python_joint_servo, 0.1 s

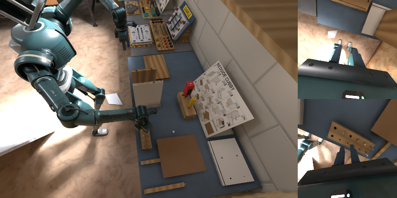R joints 83 59 -95 62 91 -78 -37, 522 -487 914, 0 -1 -100, 65 -76 1, 18. L joints 126 12 -120 85 -51 76 -121, 471 36 1111, -1 1 -100, 3 -100 -1, 34. Torso joints 432. Base. Camera 508 -777 1712, 9 53 -85, 99 -15 1
right.servo_j([1.445, 1.023, -1.660, 1.085, 1.595, -1.366, -0.644])
right.gripper.move(0.018)
left.servo_j([2.208, 0.206, -2.102, 1.477, -0.890, 1.331, -2.104])
left.gripper.move(0.034)
torso.move(0.432)
base.move(0.000, 0.000, 0.000)

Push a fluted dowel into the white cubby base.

right.servo_j([1.416, 1.012, -1.657, 1.065, 1.594, -1.337, -0.652])
